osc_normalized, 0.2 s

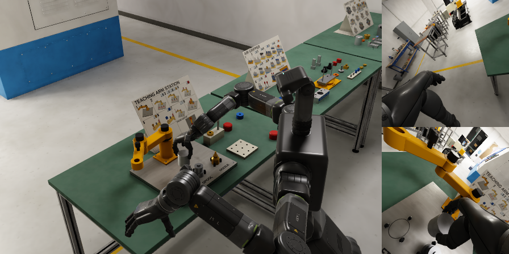R 493 -209 142, 0 0 -100, 94 -34 0, 48, tips 15 16 124, 24 79 125, 6 80 125, -10 43 56, -22 42 51. L 402 479 382, 0 0 -100, -100 1 0, 96, tips 15 12 123, 21 -106 124, 4 -106 125, -13 -107 122, -28 -104 102. Base. Camera 83 1226 1234, 21 -82 -53, -97 -23 -3

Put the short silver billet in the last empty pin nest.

[-0.008, 0.106, -0.047, 0.000, 0.000, 0.000, 0.29, 0.000, 0.000, 0.000, 0.000, 0.000, 0.000, 0.000, 0.000, 0.000, 0.000, 0.000, 0.000, 0.000, 0.000, 0.000, -0.001, -0.008, 0.004, 0.000, 0.000, 0.000, -1.00, 0.000, 0.000, 0.000, 0.000, 0.000, 0.000, 0.000, 0.000, 0.000, 0.000, 0.000, 0.000, 0.000, 0.000, 0.000, 0.000, 0.000, 0.000]
